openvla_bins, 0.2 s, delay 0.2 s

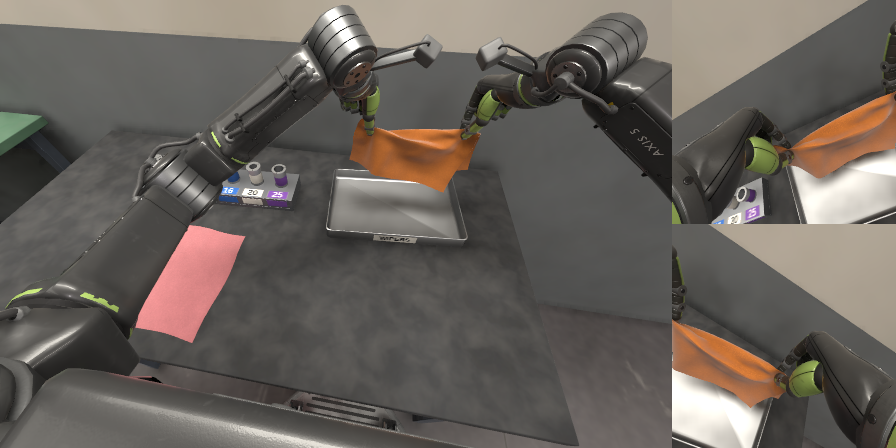R 253 -182 521, -16 49 85, 9 -85 51, 0, tips 16 39 124, 17 54 125, 6 45 64, -10 42 57, -22 42 52. L 68 -195 531, 19 52 83, -8 85 -52, 0, tips 15 -38 124, 17 -53 125, 6 -45 64, -10 -43 57, -22 -41 52. Base. Head 10 52. Camera 540, 0 -61 -79

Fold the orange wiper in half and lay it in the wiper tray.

120 154 117 128 128 128 0 128 128 128 128 128 128 128 128 128 128 128 128 128 128 128 120 153 116 128 128 128 0 128 128 128 128 128 128 128 128 128 128 128 128 128 128 128 128 128 128 128 128
